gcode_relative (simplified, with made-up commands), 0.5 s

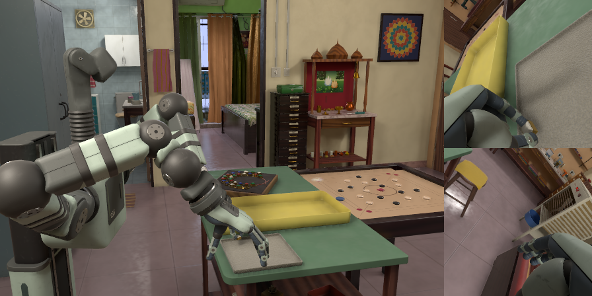R 480 -363 234, 0 1 -100, 100 0 0, 81, tips 13 -10 103, 18 89 104, 3 90 105, -11 90 102. L 479 124 39, 1 -2 -100, -74 -67 0, 4, tips 13 -27 104, 13 -51 105, 5 -37 57, -8 -34 51. Base. Camera 487 -1018 595, -5 97 -23, 100 5 -1

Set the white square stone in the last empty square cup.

T2 G91 G1 X8.4 Y100.1 Z46.2 A0.1 B0.0 C-3.6 S0.0
T2 M100 (middle) 0.1 -1.1 -2.9
T2 M100 (ring) 0.0 -1.0 -3.7
